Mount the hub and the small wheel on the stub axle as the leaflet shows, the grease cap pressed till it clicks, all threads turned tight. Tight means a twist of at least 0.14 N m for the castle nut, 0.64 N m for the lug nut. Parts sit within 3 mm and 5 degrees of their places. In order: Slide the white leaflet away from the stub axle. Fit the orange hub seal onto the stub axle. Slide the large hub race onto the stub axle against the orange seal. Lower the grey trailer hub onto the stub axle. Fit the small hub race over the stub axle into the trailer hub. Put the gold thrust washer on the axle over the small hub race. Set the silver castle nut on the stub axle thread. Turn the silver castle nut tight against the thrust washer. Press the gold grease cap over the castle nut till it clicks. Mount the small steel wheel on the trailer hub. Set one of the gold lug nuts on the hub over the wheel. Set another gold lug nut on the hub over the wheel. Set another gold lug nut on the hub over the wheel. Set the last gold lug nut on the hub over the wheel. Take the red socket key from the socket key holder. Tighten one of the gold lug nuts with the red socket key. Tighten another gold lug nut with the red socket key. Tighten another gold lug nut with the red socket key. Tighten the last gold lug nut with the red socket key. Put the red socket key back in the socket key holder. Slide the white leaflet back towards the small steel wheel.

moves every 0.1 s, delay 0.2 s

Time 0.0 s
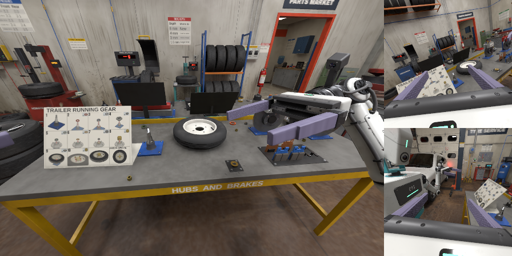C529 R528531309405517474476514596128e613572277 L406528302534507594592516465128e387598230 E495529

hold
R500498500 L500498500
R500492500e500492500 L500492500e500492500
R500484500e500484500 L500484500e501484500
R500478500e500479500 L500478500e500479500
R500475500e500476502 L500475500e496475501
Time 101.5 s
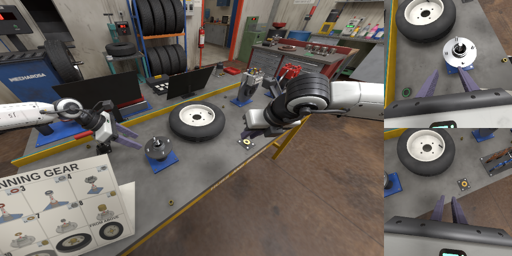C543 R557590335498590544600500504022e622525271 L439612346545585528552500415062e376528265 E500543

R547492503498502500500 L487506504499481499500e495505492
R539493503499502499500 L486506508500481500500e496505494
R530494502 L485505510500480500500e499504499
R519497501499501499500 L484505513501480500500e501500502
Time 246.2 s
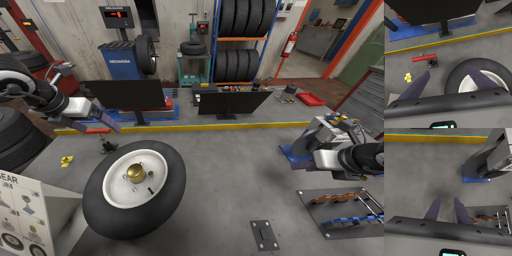C543 R608609312508591541598500481040e638543217 L416584337500591542600500500118e368529250 E500543

R556504500500516500500
R557505501500516499500
R557507500500517499500e500501501
R555509500500517499500e500502505
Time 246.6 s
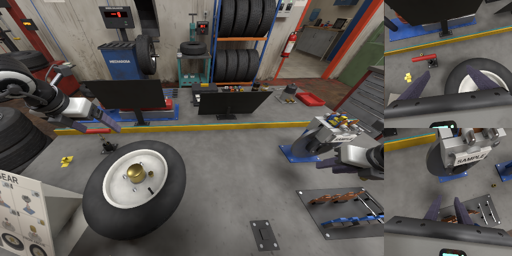C543 R630610312516591539592501461040e638544214 L416584337500591542600500500118e368529250 E500543

R555510500500516499500
R555511500500516499500
R555512499500516500500
R554511500500516500500
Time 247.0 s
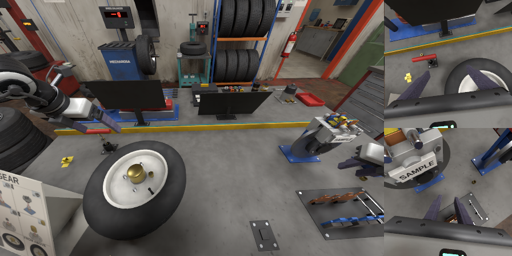C543 R658616312526591532577500436040e638544217 L416585337500591542600500500118e368529250 E500543

R552512500500516499500
R548515502500515499500
R536521504500509499500
R523525506500503499500e497499528
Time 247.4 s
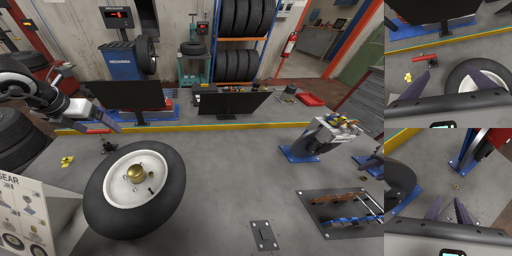C543 R682621312533591525559500419040e639539228 L416585337500591542600500500118e368529250 E500543

R513522506500501499500e497502521
R507516505e498504513 Le499502500
R503508502
hold
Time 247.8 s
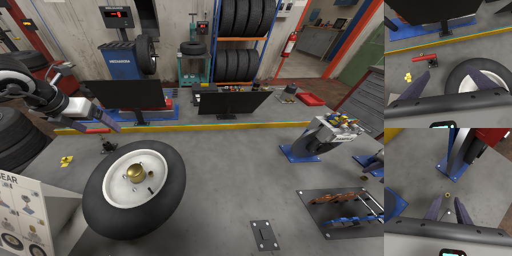C543 R691629314535591522554500416040e638538236 L415584337500591542600500501118e368529250 E500543

R499500501
hold
hold
hold
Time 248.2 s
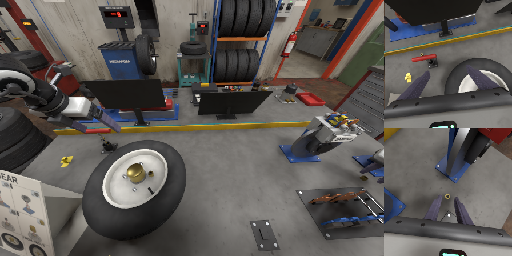C543 R692631315536591522554500416040e638539238 L416584337500591542600500501118e368529250 E500543

R500500500500498500500
R500500500500496500500
R501501500500493500500
R501502500501490500500
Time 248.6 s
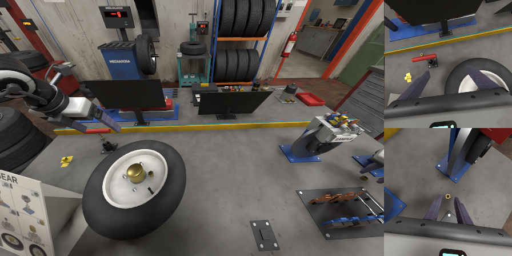C543 R692631315535591523556499417040e638539238 L416584337500591542600500501118e368529250 E500543

R501503500501487500500
R501502500500486500500
R501502501500487501500
R502505501500489501500
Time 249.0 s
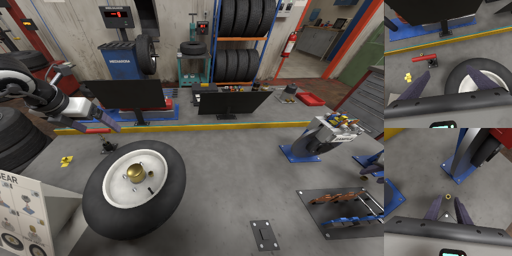C543 R692632315531591529569500428040e638539236 L416584337500591542600500500118e368529250 E500543

R504511503500494500500
R505517505
R505516505
R503512504
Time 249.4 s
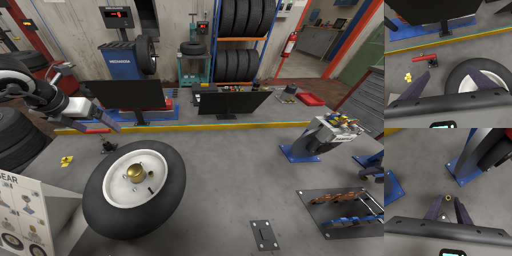C543 R694637316526591533578500437040e637541240 L416584337500591542600500500118e368529250 E500543

R502506502
hold
hold
hold
